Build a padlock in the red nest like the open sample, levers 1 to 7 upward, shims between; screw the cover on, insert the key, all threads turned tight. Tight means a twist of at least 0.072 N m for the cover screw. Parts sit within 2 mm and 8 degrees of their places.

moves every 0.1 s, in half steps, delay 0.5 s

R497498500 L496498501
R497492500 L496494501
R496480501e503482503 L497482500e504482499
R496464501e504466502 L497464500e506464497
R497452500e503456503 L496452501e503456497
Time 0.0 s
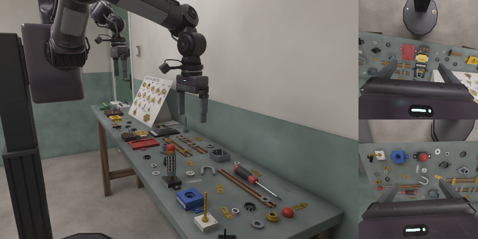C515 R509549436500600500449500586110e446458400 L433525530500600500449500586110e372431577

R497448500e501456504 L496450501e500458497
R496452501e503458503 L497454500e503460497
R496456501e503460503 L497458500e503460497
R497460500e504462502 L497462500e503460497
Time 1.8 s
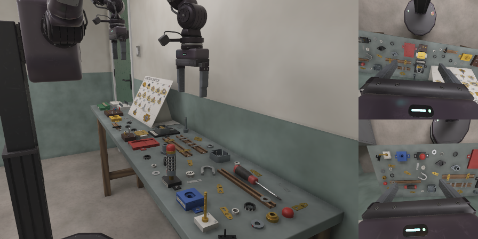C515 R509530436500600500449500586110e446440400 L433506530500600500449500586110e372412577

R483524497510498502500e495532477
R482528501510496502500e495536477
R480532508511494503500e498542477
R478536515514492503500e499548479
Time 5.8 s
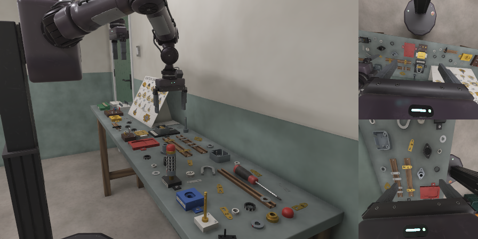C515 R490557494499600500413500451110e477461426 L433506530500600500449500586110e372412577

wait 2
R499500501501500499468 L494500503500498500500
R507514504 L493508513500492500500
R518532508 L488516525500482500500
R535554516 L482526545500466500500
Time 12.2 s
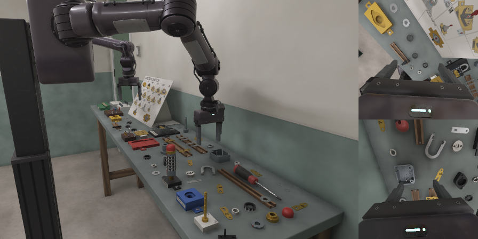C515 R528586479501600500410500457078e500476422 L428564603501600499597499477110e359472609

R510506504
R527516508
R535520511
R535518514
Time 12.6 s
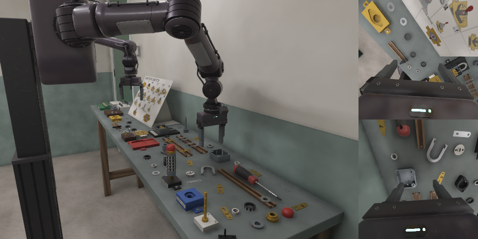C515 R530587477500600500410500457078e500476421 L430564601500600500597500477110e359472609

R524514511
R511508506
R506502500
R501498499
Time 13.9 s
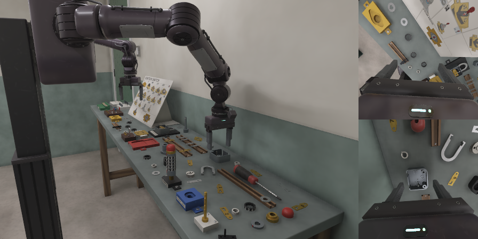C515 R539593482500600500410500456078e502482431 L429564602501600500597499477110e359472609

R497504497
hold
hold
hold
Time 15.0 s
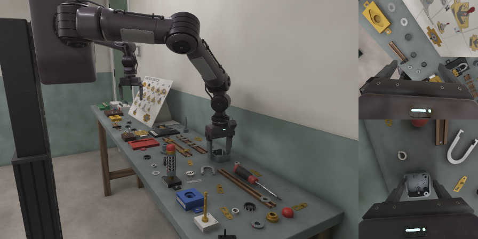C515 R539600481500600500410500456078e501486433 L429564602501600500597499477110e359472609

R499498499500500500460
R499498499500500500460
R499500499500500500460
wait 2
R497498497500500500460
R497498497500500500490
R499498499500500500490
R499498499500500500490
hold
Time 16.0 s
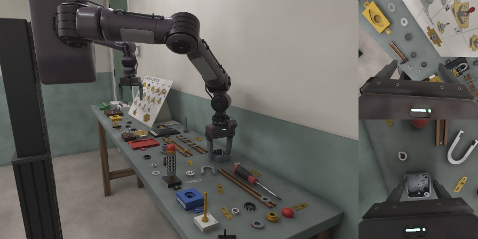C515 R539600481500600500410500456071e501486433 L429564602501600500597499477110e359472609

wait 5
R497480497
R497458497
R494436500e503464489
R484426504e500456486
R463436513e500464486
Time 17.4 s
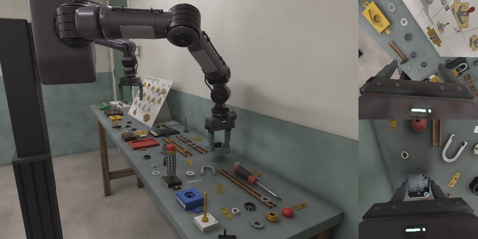C515 R538588482500600500410500456061e501479429 L429564602500600500597500477110e359473609

R391498548
R391500545
R391498545501498501500
R391498542
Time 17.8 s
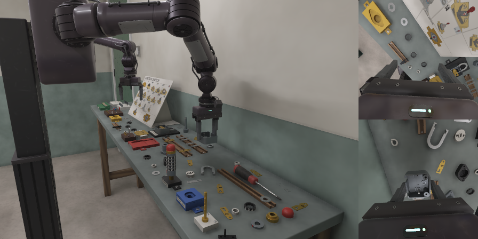C515 R524583488500600500410500456061e501475427 L429564601500600500597500477110e359472609

R393498544e498510562
R391498545e492508573
R393498544
R393498544
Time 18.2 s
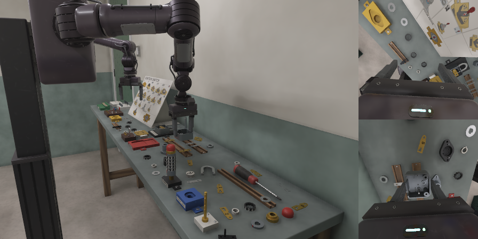C515 R497583500500600500410500456061e502478435 L429564602501600500597499477110e359472609

R398500541
R413510533
R431524527
R461540515
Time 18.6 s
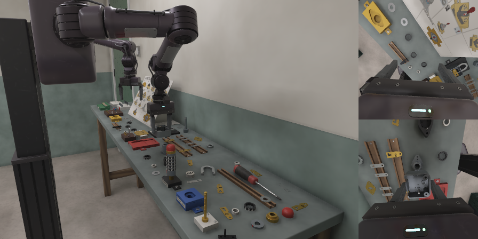C515 R476583509500600500410500456061e501480446 L429564602500600500597499477110e359472609

R483546505500498500500
R494536500
R499522496e496506507
R499508496
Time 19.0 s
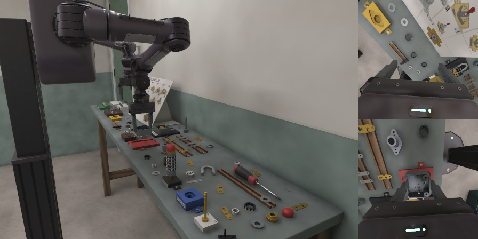C515 R454586519500600500410500456061e495487466 L429564602501600500597499477110e359472609

hold
hold
hold
hold
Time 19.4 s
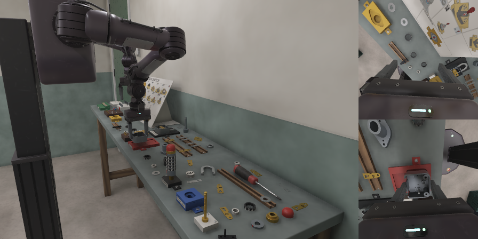C515 R451594520500600499411500455061e493492469 L429564602501600500597499477110e359472609

hold
R500498497
hold
hold
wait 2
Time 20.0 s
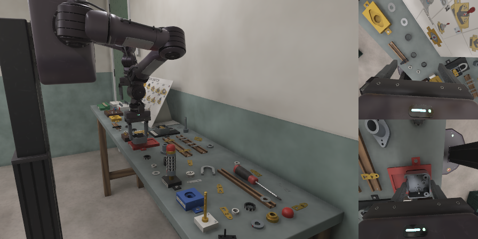C515 R451595520500600500411500455061e492491469 L429564602501600500597499477110e359472609

hold
R500506497
R501514499
R499514499
R499508499
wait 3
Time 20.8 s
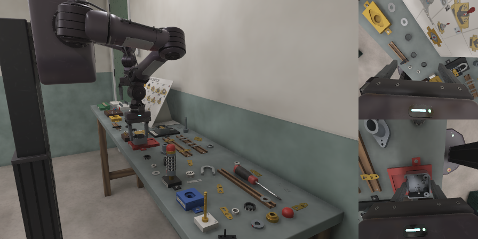C515 R452596520500600499411500455061e492492469 L429564602501600500597499477110e359472609

R499498499
R497494497
R497492497503500500500
R497494497
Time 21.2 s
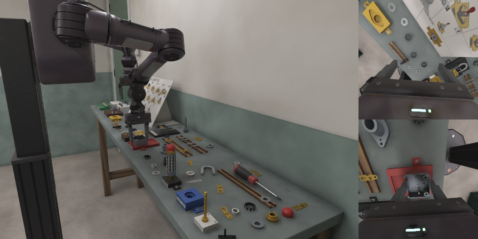C515 R452597520501600499411500455061e492493470 L429564602501600500597499477110e359472609

R497498497
R497500497
R499504499
R500506497
hold
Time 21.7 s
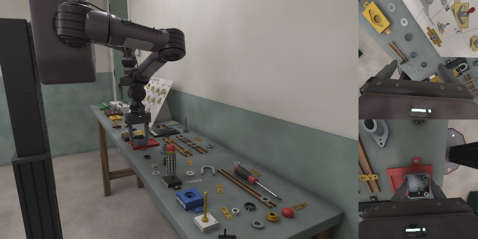C515 R452597520500600500411500455061e492493469 L429564602500600500597499477110e359472609

hold
R500500497
R500494497
hold
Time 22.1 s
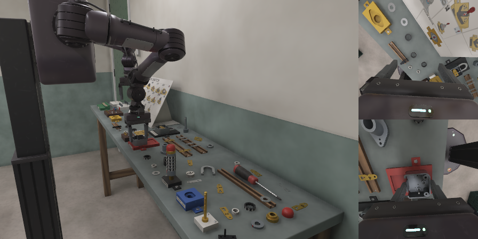C515 R451597520500600500411500455061e492493469 L429564602501600500597499477110e359472609

R499494499
R499496499
R499500499
R499504499
R500506497
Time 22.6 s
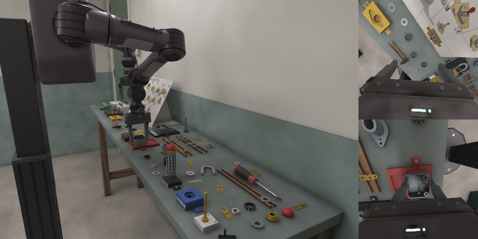C515 R452597520500600500411500455061e492493469 L429564602500600500597499477110e359472609

R500504497
hold
hold
R500498497
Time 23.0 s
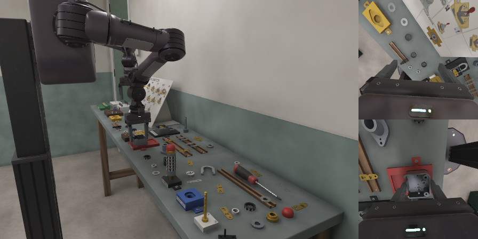C515 R451597520500600500411500455061e492493469 L429564602501600500597499477110e359472609

R500494497
R500492497
R500494494
R500498494
R499500496
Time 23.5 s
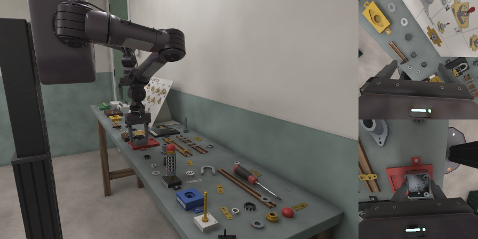C515 R451597521500600501411500455061e492493469 L429564602501600500597499477110e359472609

R497504497
R499506499
R500504497
R500504497
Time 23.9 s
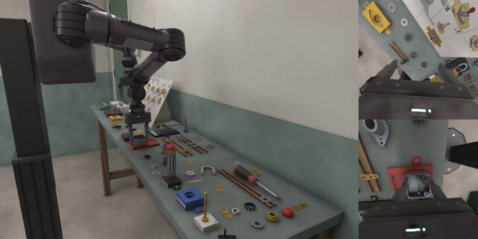C515 R452597520500600500411500455061e492493469 L429564602501600500597499477110e359472609

hold
hold
R500498497
R500494497
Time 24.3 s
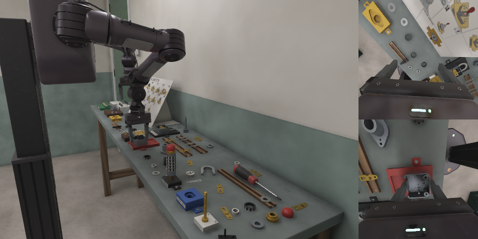C515 R452597520500600500411500455061e492493469 L429564602501600500597499477110e359472609

R499492499
R497494500
R497498500
R499500499
R500504497
R500506497
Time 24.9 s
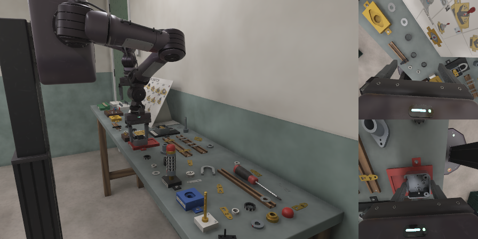C515 R452597520500600500411500455061e492493469 L429564602500600500597499477110e359472609

R500504497
hold
R500504497
hold
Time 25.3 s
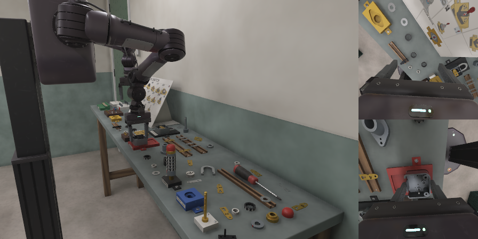C515 R452597521500600500411500455061e492493469 L429564602501600500597499477110e359472609

hold
R500498497
R500494497
R500494497
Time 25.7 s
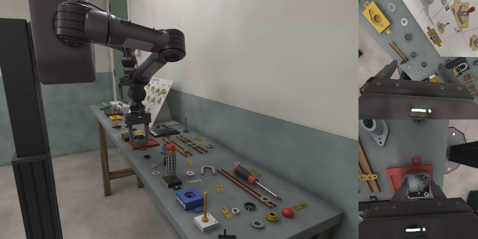C515 R452597521500600501411500455061e492493469 L429564602501600500597499477110e359472609

R499494496
R500496494
R499500496
R500504497
R499506499
hold
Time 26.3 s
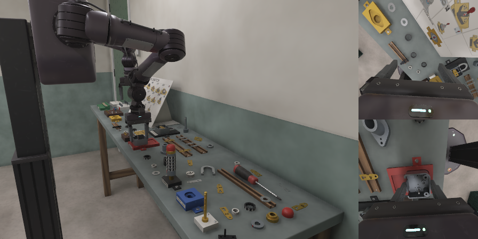C515 R452597521500600500411500455061e492493469 L429564602500600500597499477110e359472609

hold
R500498497
R500494497
R497492497
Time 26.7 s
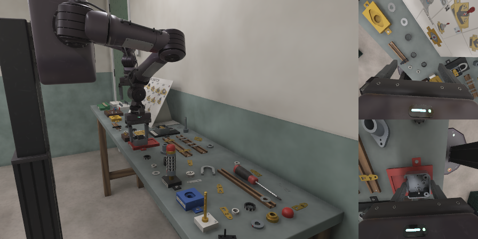C515 R452597520500600500411500455061e492493469 L429564602501600500597499477110e359472609

hold
R497498497
R497500497
R499504496
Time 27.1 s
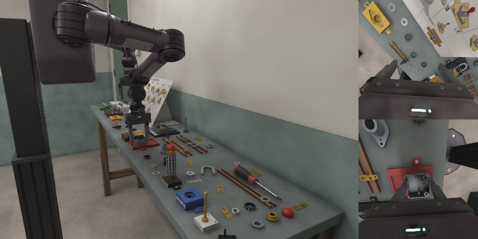C515 R452597520500600500411500455061e492493469 L429564602501600500597499477110e359472609

R500506497
R500504497
hold
hold
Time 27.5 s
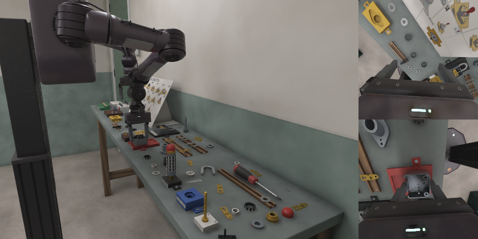C515 R452597520500600500411500455061e492493469 L429564602501600500597499477110e359472609

R500500497
R500494497
R499492499
R497494500
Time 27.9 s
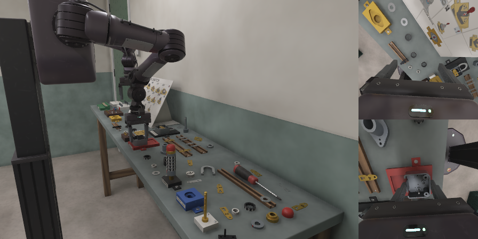C515 R452597520500600500411500455061e492494469 L429564602501600500597499477110e359472609

hold
R497500497e498496504
R500504497e497498506
R500506497e497504503
R499504499e499504501
Re499504501
